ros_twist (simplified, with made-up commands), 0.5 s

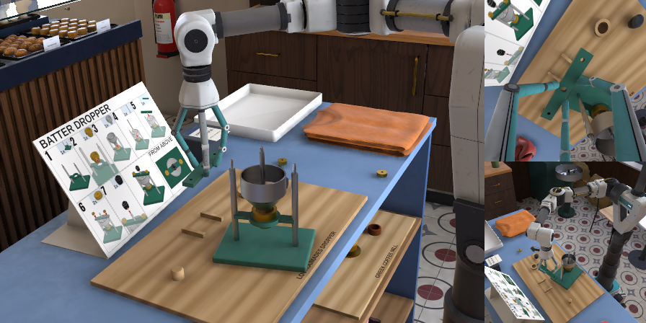R 617 31 175, 0 0 -100, -95 -32 0, 39, tips 0 -19 197, 25 15 200, -25 15 200. Base. Camera -232 905 765, 58 -69 -43, -78 -63 -5

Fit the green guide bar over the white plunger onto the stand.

twist: {linear: {x: -0.091, y: -0.005, z: 0.147}, angular: {x: 0.00, y: -0.01, z: 0.97}}
gripper: {position: 0.024}
thumb: {thumb_x: 0.000, thumb_y: 0.000, thumb_z: 0.000}
index: {index_x: 0.000, index_y: 0.000, index_z: 0.000}
middle: {middle_x: 0.000, middle_y: 0.000, middle_z: 0.000}
cmd_vel: {linear: {x: 0.000, y: 0.000}, angular: {z: 0.000}}
